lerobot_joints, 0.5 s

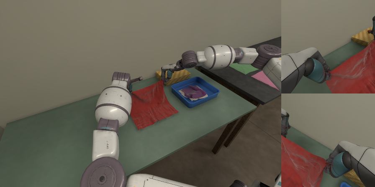R joints 137 42 -96 101 66 -61 71, 865 -78 183, 7 20 -98, 100 0 8, 0, tips 22 50 153, 31 64 155, 6 57 153. L joints 131 48 -88 87 84 -55 30, 913 192 181, 1 -19 -98, -96 28 -6, 0, tips 18 -50 154, 26 -64 155, 6 -60 152. Torso joints 283. Base. Camera 278 513 773, 64 -41 -65, -58 -82 -5
{"right_j1.pos": 137.5, "right_j2.pos": 41.6, "right_j3.pos": -96.2, "right_j4.pos": 100.6, "right_j5.pos": 65.6, "right_j6.pos": -61.0, "right_j7.pos": 70.8, "right_grip.pos": 0, "right_thumb_x.pos": 22.2, "right_thumb_y.pos": 49.9, "right_thumb_z.pos": 153.2, "right_index_x.pos": 30.6, "right_index_y.pos": 63.6, "right_index_z.pos": 155.3, "right_middle_x.pos": 6.4, "right_middle_y.pos": 56.9, "right_middle_z.pos": 152.9, "left_j1.pos": 131.3, "left_j2.pos": 47.6, "left_j3.pos": -88.5, "left_j4.pos": 87.4, "left_j5.pos": 84.0, "left_j6.pos": -54.8, "left_j7.pos": 29.7, "left_grip.pos": 0, "left_thumb_x.pos": 17.8, "left_thumb_y.pos": -50.3, "left_thumb_z.pos": 153.5, "left_index_x.pos": 26.3, "left_index_y.pos": -64.1, "left_index_z.pos": 155.1, "left_middle_x.pos": 6.0, "left_middle_y.pos": -60.4, "left_middle_z.pos": 152.1, "t1.pos": 283.1, "forward.pos": 0.0, "left.pos": 0.0, "turn_left.pos": 0.0}

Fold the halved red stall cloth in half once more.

{"right_j1.pos": 134.9, "right_j2.pos": 40.1, "right_j3.pos": -97.7, "right_j4.pos": 95.9, "right_j5.pos": 62.9, "right_j6.pos": -56.7, "right_j7.pos": 69.8, "right_grip.pos": 0, "right_thumb_x.pos": 24.9, "right_thumb_y.pos": 75.5, "right_thumb_z.pos": 141.9, "right_index_x.pos": 28.5, "right_index_y.pos": 43.8, "right_index_z.pos": 146.9, "right_middle_x.pos": 6.8, "right_middle_y.pos": 51.6, "right_middle_z.pos": 149.7, "left_j1.pos": 128.9, "left_j2.pos": 44.4, "left_j3.pos": -89.6, "left_j4.pos": 81.9, "left_j5.pos": 83.2, "left_j6.pos": -50.6, "left_j7.pos": 27.4, "left_grip.pos": 0, "left_thumb_x.pos": 24.8, "left_thumb_y.pos": -78.5, "left_thumb_z.pos": 142.2, "left_index_x.pos": 28.9, "left_index_y.pos": -43.1, "left_index_z.pos": 146.4, "left_middle_x.pos": 6.7, "left_middle_y.pos": -54.5, "left_middle_z.pos": 149.8, "t1.pos": 281.9, "forward.pos": 0.1, "left.pos": 0.1, "turn_left.pos": 0.0}
